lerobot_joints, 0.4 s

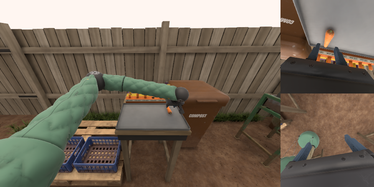R joints 34 126 -26 124 122 -85 14, 426 -606 294, 0 0 -100, 0 -100 0, 110. L joints 96 19 -99 106 -122 88 101, 790 -89 75, 58 12 -81, -20 98 0, 46. Torso joints 513. Base. Head 12 27. Camera 148 14 501, 87 19 -46, 21 -98 -1
{"right_j1.pos": 34.4, "right_j2.pos": 126.0, "right_j3.pos": -25.8, "right_j4.pos": 123.8, "right_j5.pos": 121.6, "right_j6.pos": -84.7, "right_j7.pos": 13.8, "right_grip.pos": 100, "left_j1.pos": 96.4, "left_j2.pos": 18.7, "left_j3.pos": -98.8, "left_j4.pos": 105.5, "left_j5.pos": -122.2, "left_j6.pos": 87.6, "left_j7.pos": 100.9, "left_grip.pos": 42, "t1.pos": 512.8, "forward.pos": 0.0, "left.pos": 0.0, "turn_left.pos": 0.0, "pan.pos": 12.2, "tilt.pos": 27.1}

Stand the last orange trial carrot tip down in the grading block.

{"right_j1.pos": 34.4, "right_j2.pos": 126.0, "right_j3.pos": -25.8, "right_j4.pos": 123.8, "right_j5.pos": 121.6, "right_j6.pos": -84.7, "right_j7.pos": 13.8, "right_grip.pos": 100, "left_j1.pos": 95.3, "left_j2.pos": 18.7, "left_j3.pos": -99.3, "left_j4.pos": 105.1, "left_j5.pos": -122.9, "left_j6.pos": 87.0, "left_j7.pos": 100.9, "left_grip.pos": 42, "t1.pos": 512.5, "forward.pos": 0.0, "left.pos": 0.0, "turn_left.pos": 0.0, "pan.pos": 12.1, "tilt.pos": 27.1}
